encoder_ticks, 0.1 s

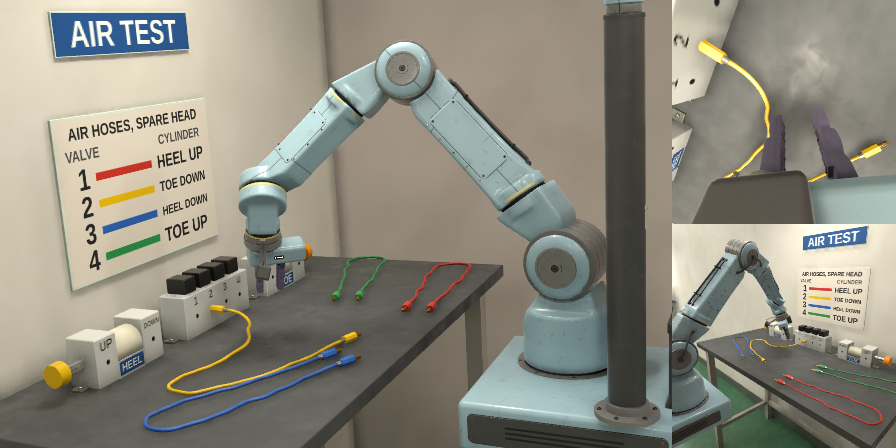R joints 5 35 22 100 -56 51 76, 614 48 918, 23 -23 -95, -72 -69 -1, 27. Torso joints 468. Base. Camera -247 1396 1346, 45 -87 -20, -89 -45 -7
2109,2450,2302,3187,1405,2631,2913,27,468,0,0,2048

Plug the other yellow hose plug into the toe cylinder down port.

2079,2430,2274,3220,1415,2653,3009,27,468,0,0,2048
